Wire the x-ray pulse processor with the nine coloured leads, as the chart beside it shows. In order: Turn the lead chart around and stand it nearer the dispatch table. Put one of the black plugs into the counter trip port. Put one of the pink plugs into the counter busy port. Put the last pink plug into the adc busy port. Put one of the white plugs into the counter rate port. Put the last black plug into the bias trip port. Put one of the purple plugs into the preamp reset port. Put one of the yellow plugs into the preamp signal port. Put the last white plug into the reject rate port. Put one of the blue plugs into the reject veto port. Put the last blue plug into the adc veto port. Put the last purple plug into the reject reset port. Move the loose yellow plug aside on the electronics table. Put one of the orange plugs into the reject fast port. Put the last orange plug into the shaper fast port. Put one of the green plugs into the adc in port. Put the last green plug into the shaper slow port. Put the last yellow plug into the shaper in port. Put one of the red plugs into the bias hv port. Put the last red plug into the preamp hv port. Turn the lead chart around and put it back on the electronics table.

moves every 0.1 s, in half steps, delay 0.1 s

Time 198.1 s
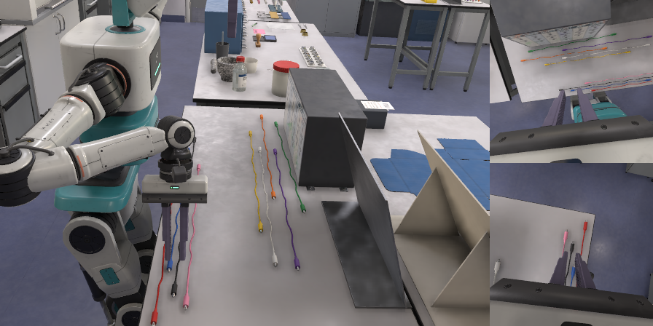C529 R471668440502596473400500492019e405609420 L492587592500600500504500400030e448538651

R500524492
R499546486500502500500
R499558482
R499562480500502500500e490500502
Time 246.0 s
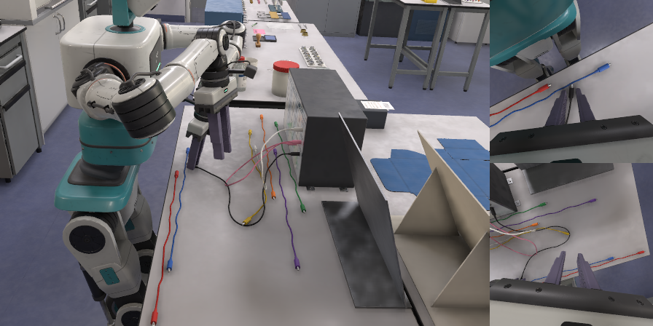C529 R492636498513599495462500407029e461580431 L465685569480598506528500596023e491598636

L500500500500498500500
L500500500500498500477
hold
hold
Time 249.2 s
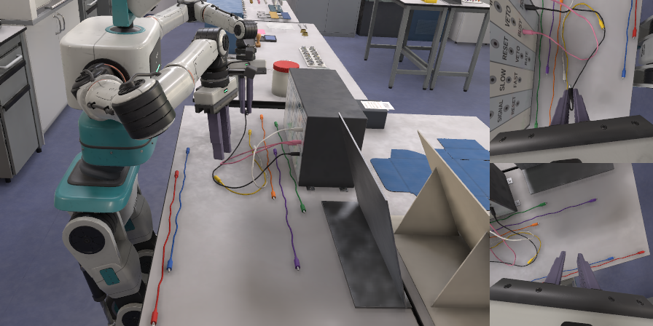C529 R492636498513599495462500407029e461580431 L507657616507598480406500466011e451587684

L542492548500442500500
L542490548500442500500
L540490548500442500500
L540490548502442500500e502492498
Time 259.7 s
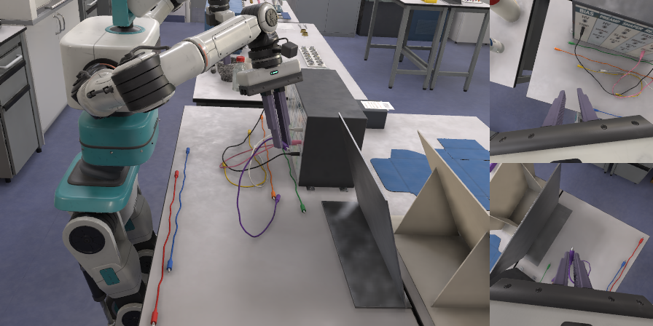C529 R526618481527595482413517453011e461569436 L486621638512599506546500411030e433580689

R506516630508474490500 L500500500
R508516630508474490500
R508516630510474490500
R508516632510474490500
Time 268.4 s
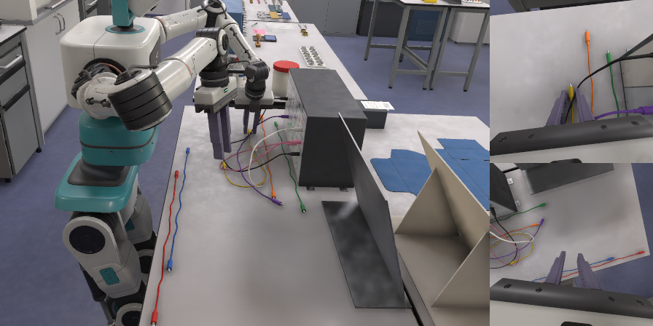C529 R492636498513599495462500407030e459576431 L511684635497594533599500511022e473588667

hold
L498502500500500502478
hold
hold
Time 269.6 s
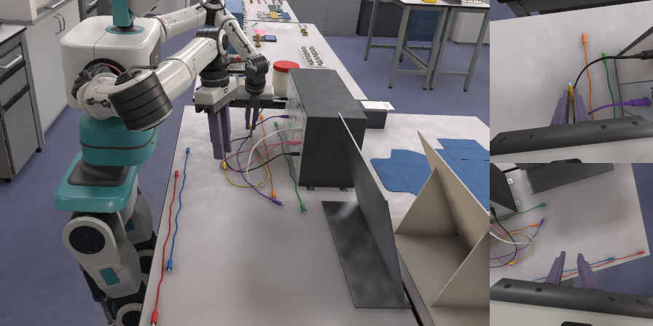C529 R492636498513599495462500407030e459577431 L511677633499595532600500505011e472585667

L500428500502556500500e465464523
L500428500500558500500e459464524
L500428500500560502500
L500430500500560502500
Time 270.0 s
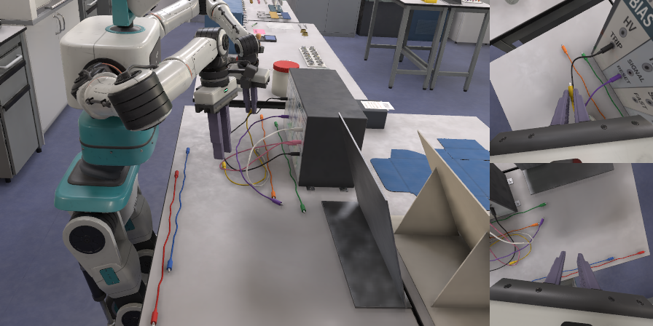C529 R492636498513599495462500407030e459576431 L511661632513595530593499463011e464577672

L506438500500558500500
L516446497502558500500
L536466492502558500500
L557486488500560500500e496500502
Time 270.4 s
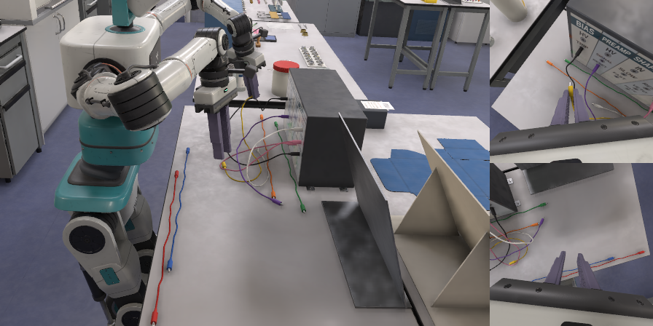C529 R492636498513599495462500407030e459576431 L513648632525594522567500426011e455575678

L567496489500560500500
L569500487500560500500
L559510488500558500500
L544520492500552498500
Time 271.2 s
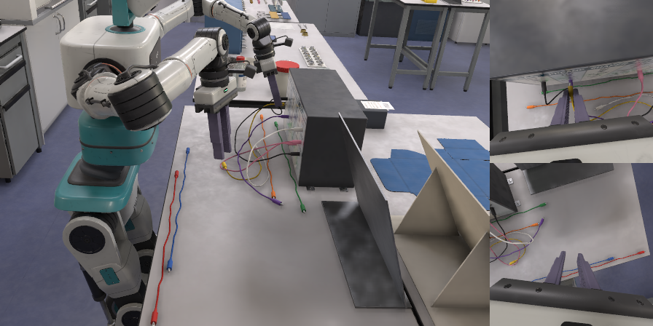C529 R492636498513599495462500407030e459576431 L534654628532595502505500400011e458581678

L500500500
hold
hold
L504500500
L510500500
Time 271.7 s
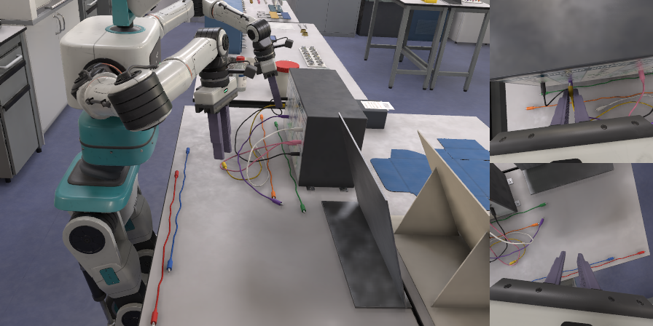C529 R492636498513599495462500407030e459576431 L535654628533594502505500400011e458581678

L516500501e510492490
L520500501
L522500501
L526498503
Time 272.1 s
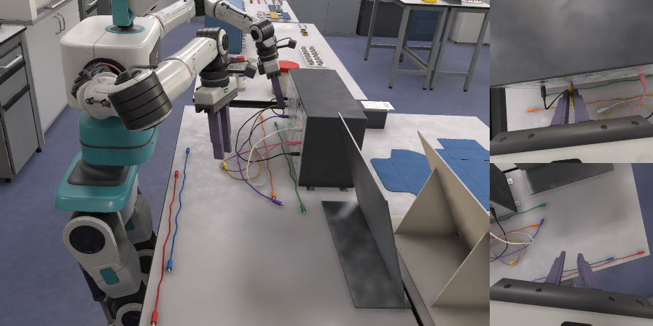C529 R492636498513599495462500407030e459576431 L537655628532595502505500400011e460580677

L526500503
R504502500500500502500 L526500503
L512500503
L506500502
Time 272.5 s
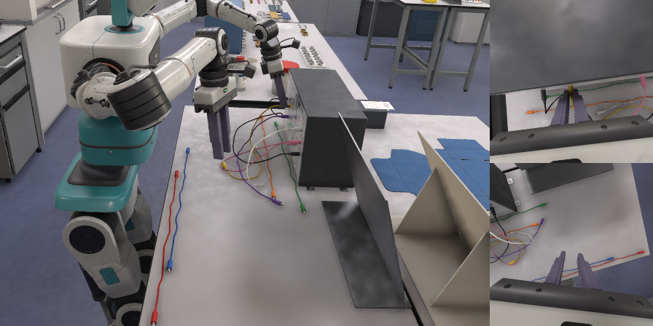C529 R492636498513599495462500407030e459576431 L539655629530595501505500400011e462580675

L500500502
L494498502
L494498500
L494498500
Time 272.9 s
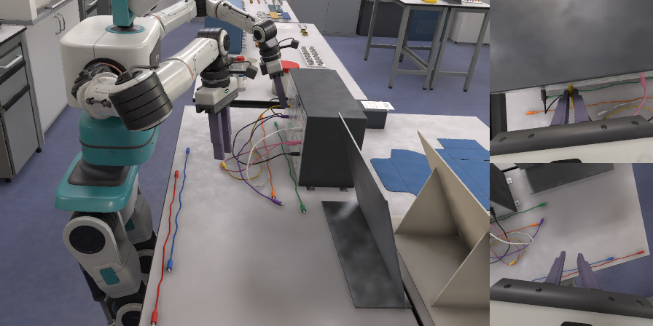C529 R492636498513599495462500408030e459576431 L539655629533595501505500400011e460581676

hold
hold
hold
L494498500500500502510
hold
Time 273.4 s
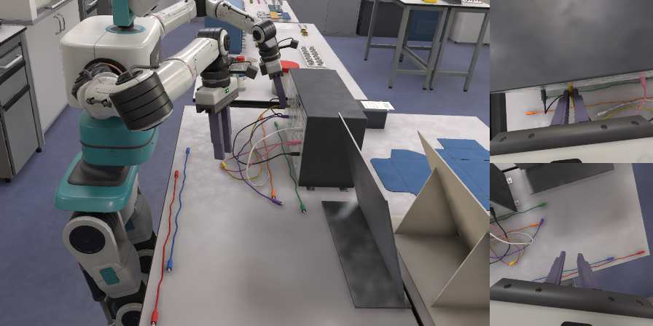C529 R492636498513599495462500407030e459576431 L539655629533594501505500400011e460581676

hold
hold
L496498502
R500500500
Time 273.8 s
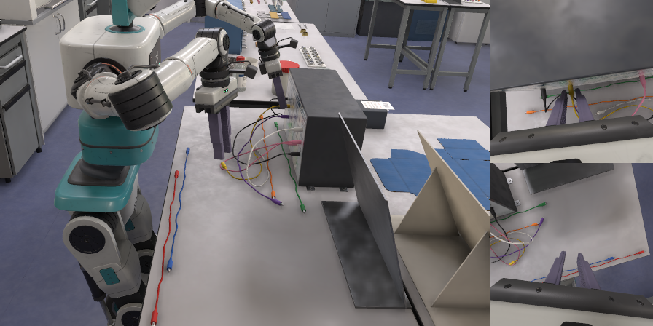C529 R492636498513599495462500407030e459576431 L538654629532595501505500400021e460580676

hold
hold
L492474500500496500500
L484450497500490500500
L481450485500474500500e503468486
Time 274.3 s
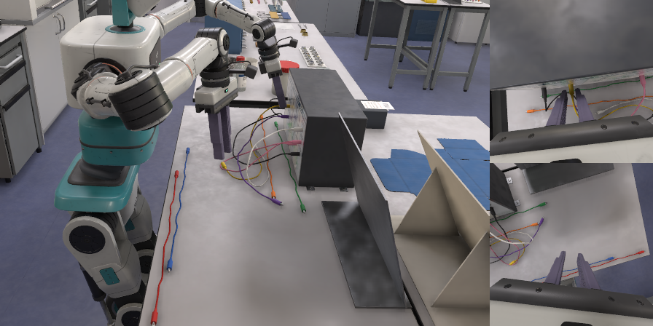C529 R492636498513599495462500407030e459576431 L538652629532595502506500400021e459580677

L481466471500456502500
L476484457500448502500
L470496447500446502500
L466500445500444502500
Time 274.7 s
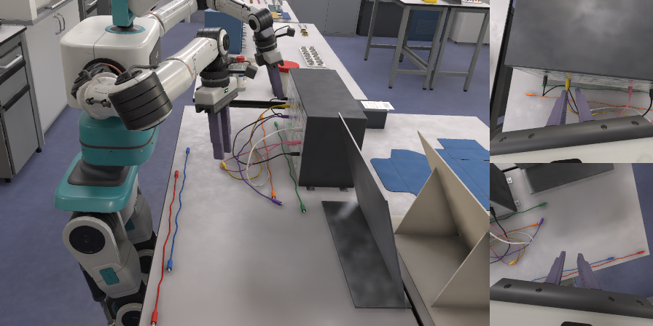C529 R492636498513599495462500407030e459576431 L533644623530595511534500406021e463573672

L466500443498444502500e541470440
L466500443498444502500
L466500443498444502500
L466502443498446502500
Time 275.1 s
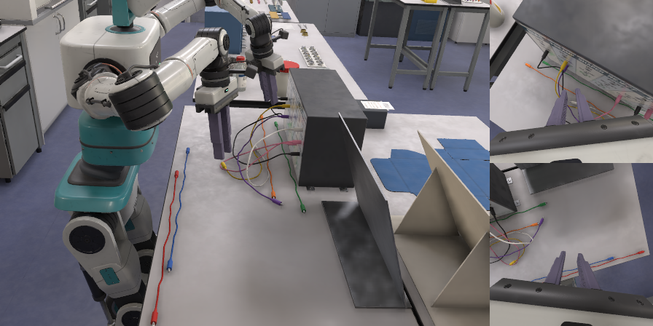C529 R492636498513599495462500407030e459576431 L525644610522595522570500429021e472567659

L468506449498446502500
L476520461498444500500e524496453
L485538473498444500500e524506459
L493554486498446500500
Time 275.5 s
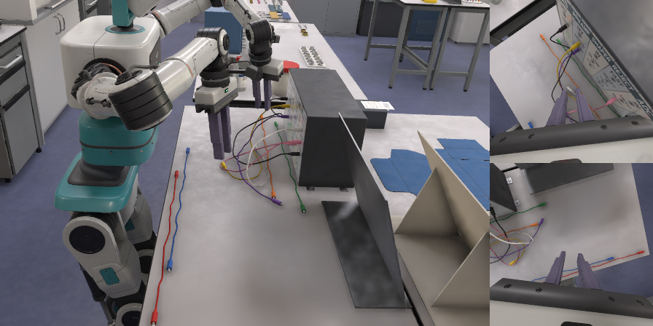C529 R492636498513599495462500407030e459576431 L519646599511596528593500464021e479565646

L498562496498446500500
L500562500496448500500
L500558502496454500500
L500552504498470500500
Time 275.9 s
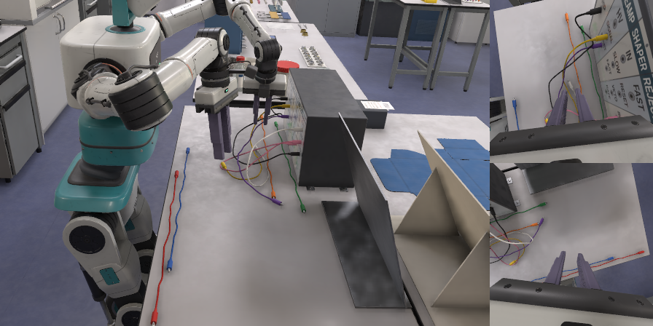C529 R492636498513599495462500407030e459576431 L518659597498596528600500505021e484571641

L500544506500484498500
L500524504
L498508502500500500500
hold
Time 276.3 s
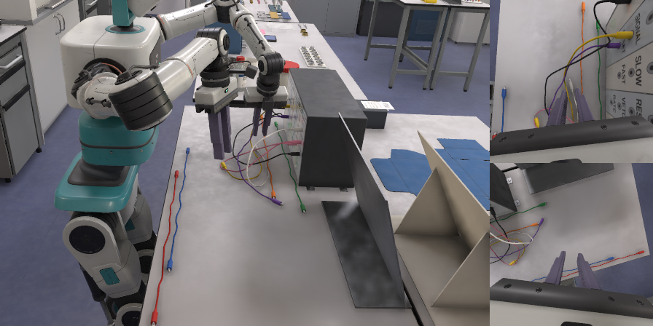C529 R492636498513599495462500407030e459576431 L518668598494596527598500521021e486576641

hold
L500522508e502504498
L497548514500498500500
L495560516
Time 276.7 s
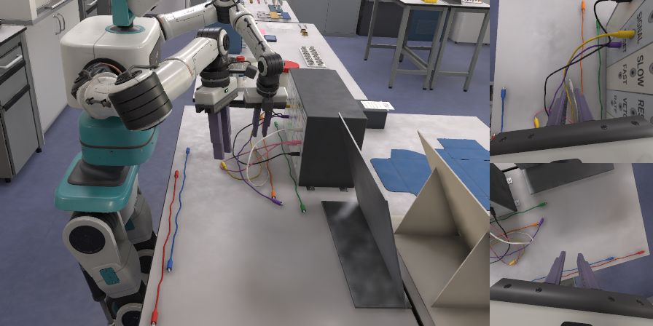C529 R492636498513599495462500407030e459576431 L517670599494596527598500521021e486577641

L497562516500498500500
L497552514
L498536510
L498518504
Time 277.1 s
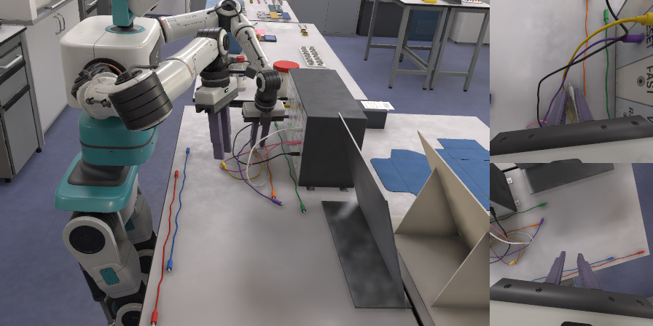C529 R492636498513599495462500407030e459576431 L517683603493596527598500522021e487583642

hold
L500506502500500500479
hold
hold
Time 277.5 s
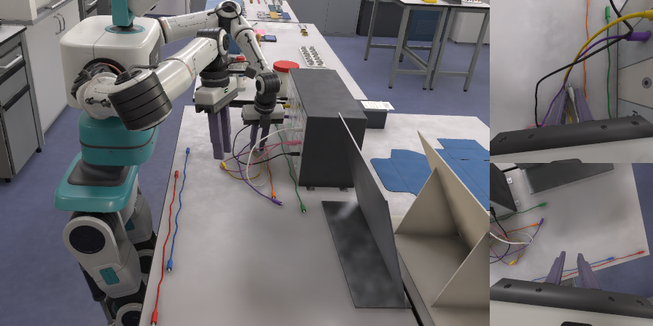C529 R492636498513599495462500407030e459576431 L517685603494596527598500522021e488584642

hold
hold
hold
hold
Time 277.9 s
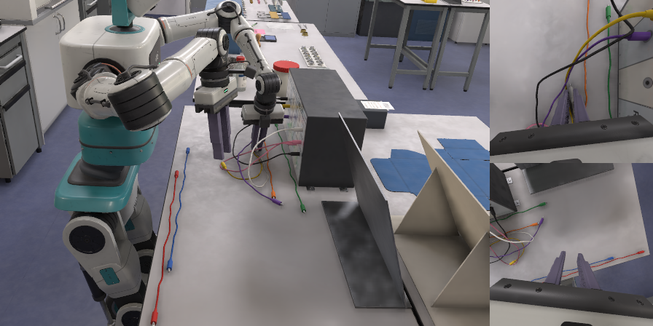C529 R492636498513599495462500407030e459576431 L516685603493596527598501522010e488585642

hold
hold
hold
L504478496
L504446490500506498500e492464498
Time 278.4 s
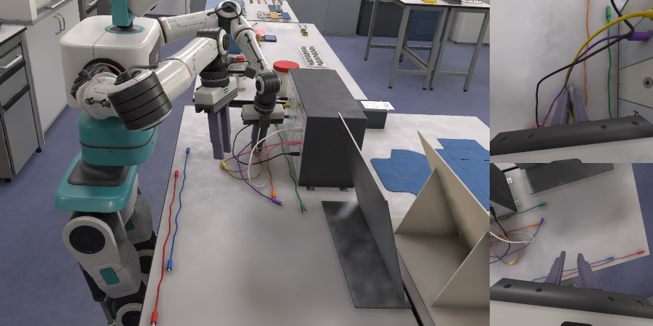C529 R492636498513599495462500407030e459576431 L516684603493596527598501522010e488585642

L503418488500526500500e484448505
L500402494500544500500e475442515
L500396500500552500500
L500396502500556502500
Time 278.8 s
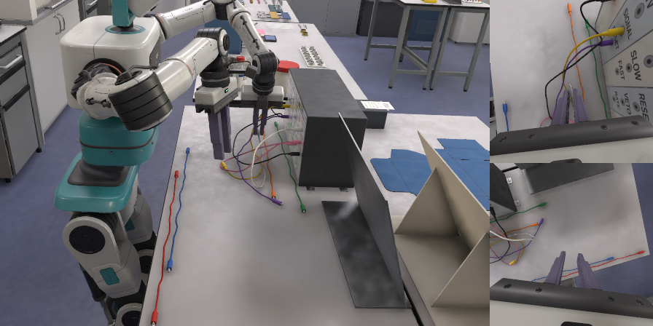C529 R492636498513599495462500407030e459577431 L517665601501596527600499498010e484575644

L500396500502556502500
L504400498502556500500
L520418491500556500500e478470509
L541442482500556502500e492482496
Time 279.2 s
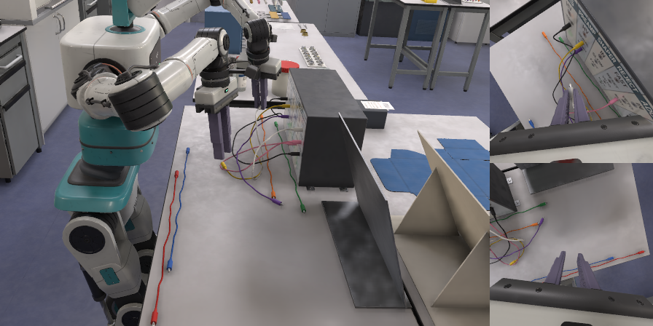C529 R492636498513599495462500407030e459577431 L518643601513596524590499456010e477565650

L563474473502556500500
L573504467502556500500
L559540473500556500500
L537568484498558498500
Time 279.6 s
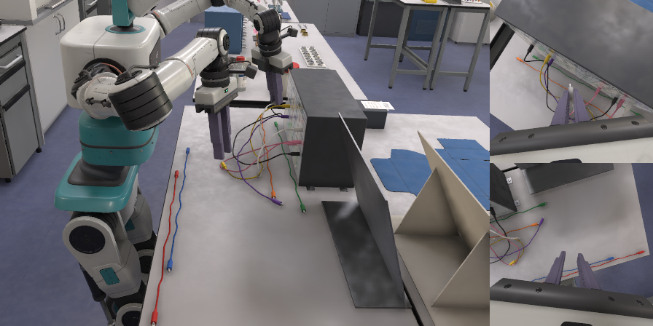C529 R492636498513599495462500407030e459576431 L531639595520596518563501423010e478565647

L516590495498558498500e505544530
L502600500500556498500e503546532
L498600500500554500500e503550530
L500594500498548500500e503552524
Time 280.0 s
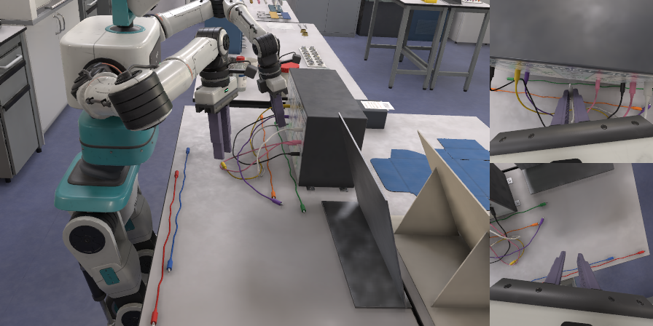C529 R492636498513599495462500407030e459576431 L534659593527596507525501403010e480575651

L510574500498532500500e506540510
L516550501500514500500
L512526501500504500500
hold
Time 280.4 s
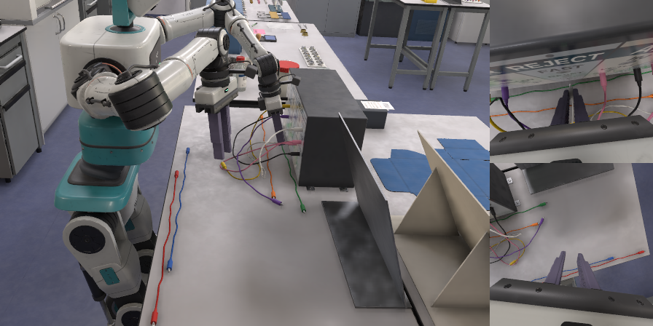C529 R492636498513599495462500407030e459576431 L537674594527596501504500400010e482583654

hold
hold
L506498498
L512498499
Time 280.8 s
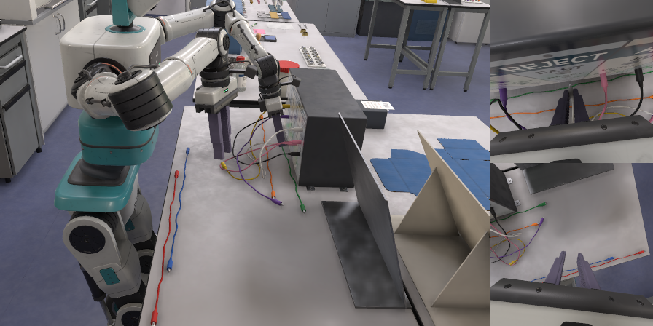C529 R492636498513599495462500407030e459576431 L537674594527596501504500400010e482584654

L516500501
L518500501
L522498501
L526498501
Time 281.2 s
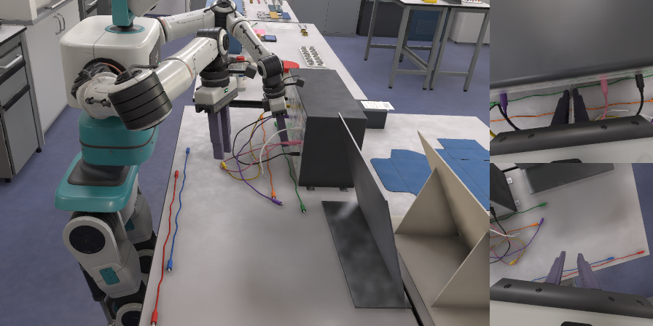C529 R492636498513599495462500407030e459576431 L540674593526596501504500400010e483585652

L528500501
L526500501
L514498501
L506498500
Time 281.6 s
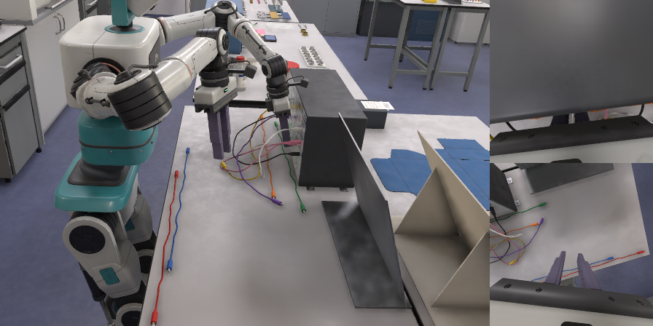C529 R492636498513599495462500407030e459576431 L541674594525597501504500400010e484586651

L500498500
L494498500
hold
hold
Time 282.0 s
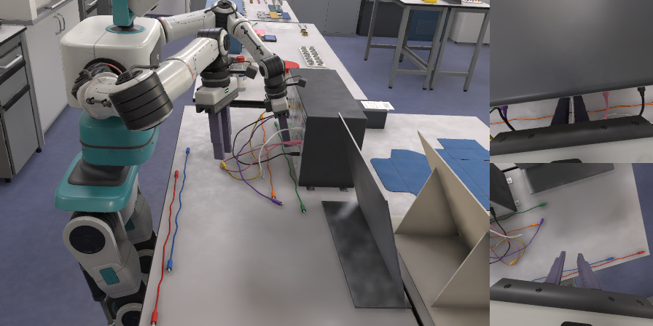C529 R492636498513599495462500407030e459576431 L541674594528596501505500400010e483585652

hold
L494498500500500500511
hold
hold
hold
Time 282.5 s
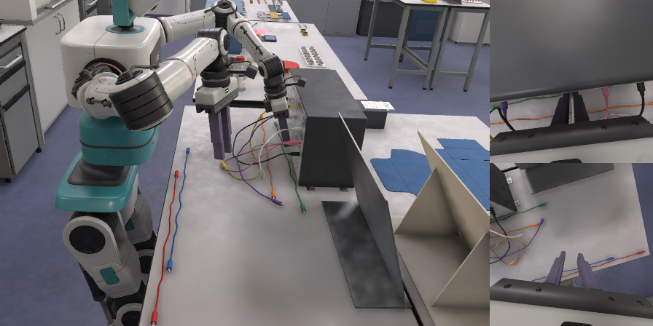C529 R492636498513599495462500407030e459576431 L541674594528596501504500400010e483585652

hold
hold
hold
L500500500
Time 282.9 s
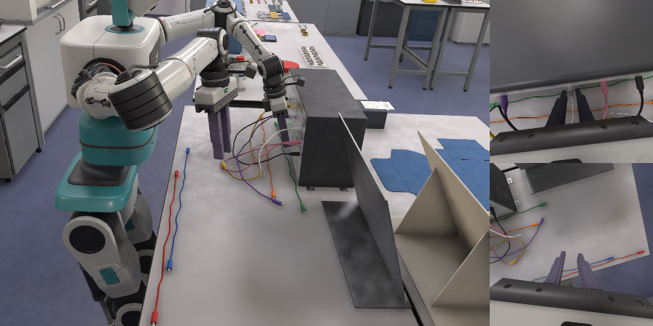C529 R492636498513599495462500407030e459576431 L541674594528596501504500400021e483585653

hold
hold
R498502506500486500489 L494474500
R496504510500468500500 L488444499500498502500e490468504
R493504514500456498500 L490416500500492504500e488456499
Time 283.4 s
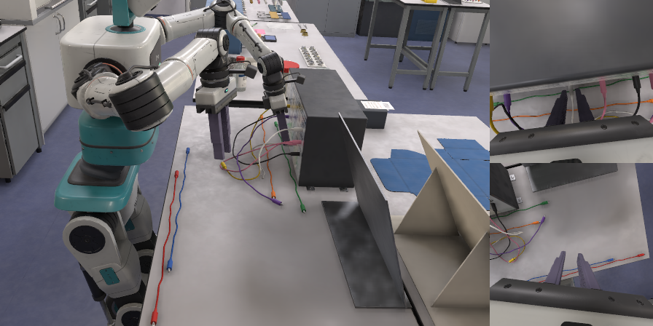C529 R492636499513599496469500405030e459577431 L540670594528596501505500400021e482584653

R493504518500446498500 L496400500500486504500e488452493
R493506520500442500500 L498392504500484506500e486452493
R493508520500442500500 L493396512500482506509e484456495
R493506520502442500500 L478414539500480506500e473464517
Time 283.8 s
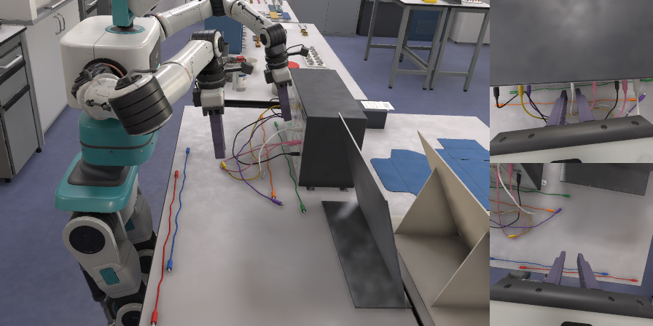C529 R490638503514599501510500401022e459578430 L539648594524597503515500401021e479574653

R493506520502440500500 L461438568500480508500e458478546
R493506522500440498500 L452468588498480508500e447494566
R493506522500440498500 L448490598498482506500e441506572
R491508524500440500500 L444500600500482506500e435512571
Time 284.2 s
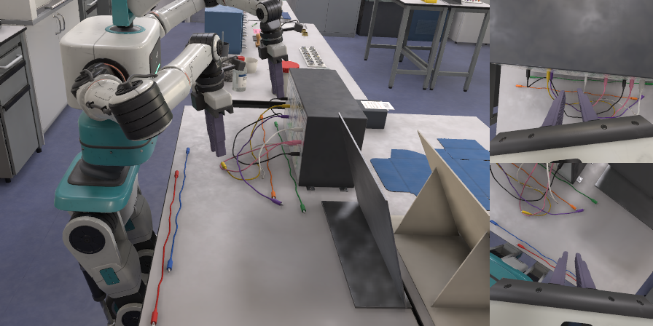C529 R489639507513599508553500415019e459580430 L530636610519598505530499405030e470569662

R487510531502442500500 L444500598500482506500
R477518559502446498500 L448500592500484506500
R468528589502450496500e566486551 L454500586500486506500
R464534605504460498500e577478571 L463502568500490506500
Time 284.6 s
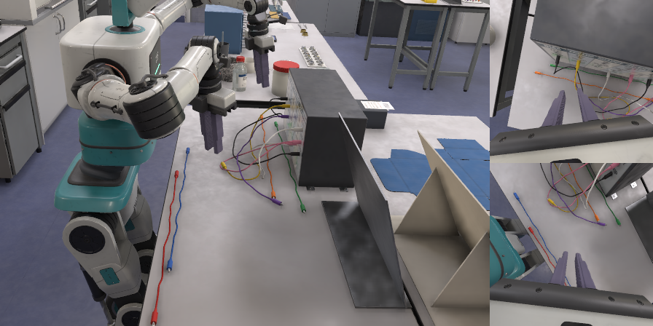C529 R485642518509599514584500446019e464581433 L518636630515599506542499409030e455573677

R459536608506470498500e578480585 L474502547500492504500
R459536610506474498500e580488602 L487500523
R459536612506476498500e575494613 L496500508
R459538612506476498500e567504621
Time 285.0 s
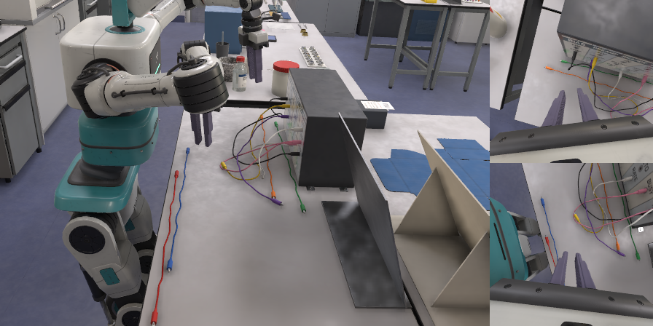C529 R476650542507598519595500468019e482577453 L513636639513599506546500411030e447577683

R459538612506476498500e555508622
R461536612508476500500e539514624
R461536612508476500500
R463536607506478498500
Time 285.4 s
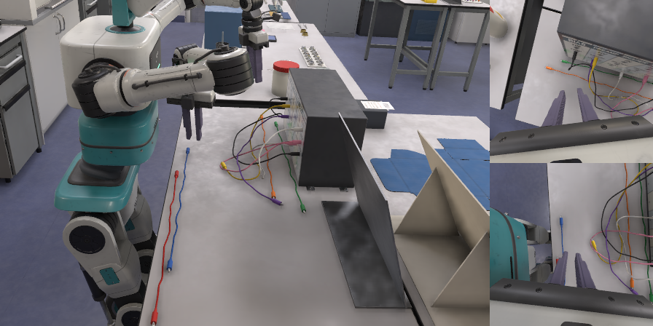C529 R466658567503597523599500487019e495578481 L513636639513599507546500411030e447576683

R466538599506480498500
R477536575506484500500
R488532548504492500500
R497520522
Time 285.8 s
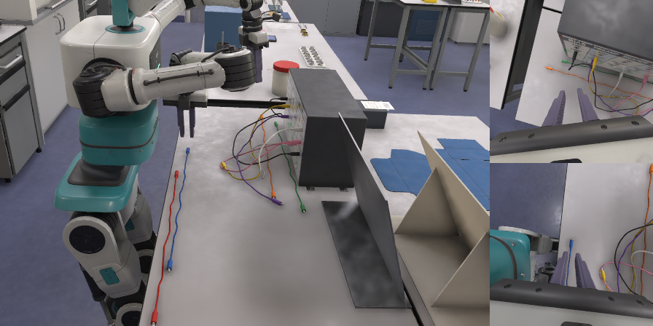C529 R460667586499596526600500501019e497584503 L513636639513599507546500411030e447576683

R500508506502500500500
hold
hold
R513478485498514500508
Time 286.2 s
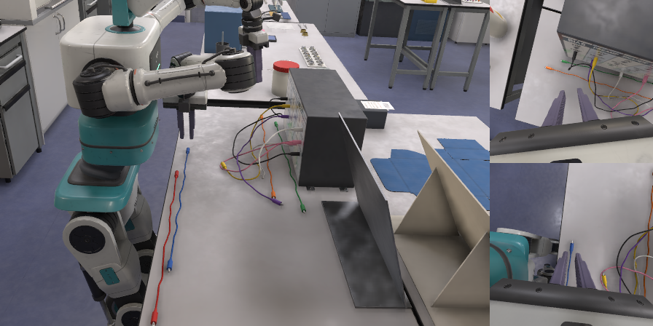C529 R459668588499596527600500502019e497586506 L513636639513599507546500411030e447576683

R526458465496528500500
R538448446494538500500
R547450432490546502500
R557460420490552504500e487460427
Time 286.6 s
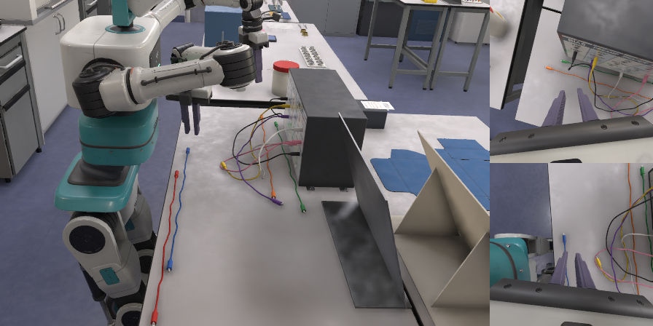C529 R466659579505597524598500479026e497581499 L513636639513599507546500411030e447577683

R562472413490554504500e486470417
R564478407490554506500
R566482407490554506500
R566482407490554506500
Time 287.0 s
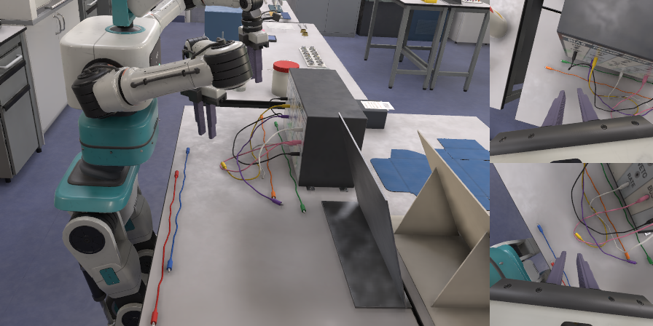C529 R480653559509599514581501441027e494575481 L513636639513599507546500411030e447577683

R566482407492554508500
R564482407494552508500e467498425
R564484409494552508500e465494434
R560484414494550508500e468502445
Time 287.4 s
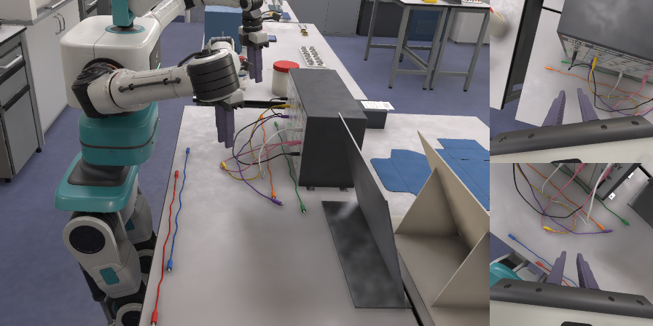C529 R494649538507600505551501414027e487575462 L513636639513599507546500411030e447577683

R555484422494544508500e474506455
R543488440496534506500
R528494461498526504500
R500502502498526504500
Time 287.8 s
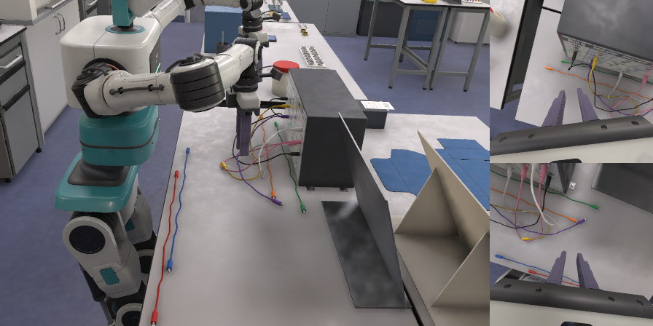C529 R505646523502600501523501403027e481575451 L513636639513599507546500411030e447577683

R474508541498532506500
R453512572498540506500
R442516588500548508500e533480573
R438518593502552510500e531480579
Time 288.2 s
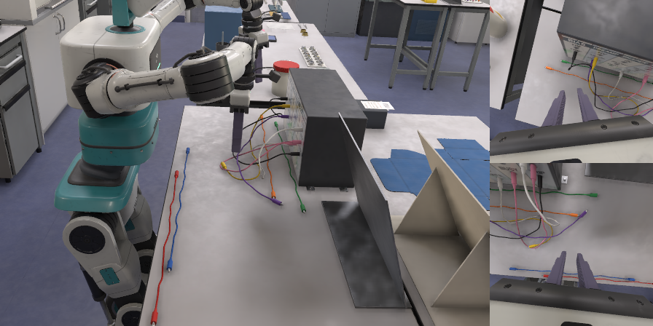C529 R498648534497600500495500400027e485574458 L513636639513599507546500411030e447577683

R438516595504554510500
R438516597504556510500
R436518597506556510500
R436518597508556508500e511490575
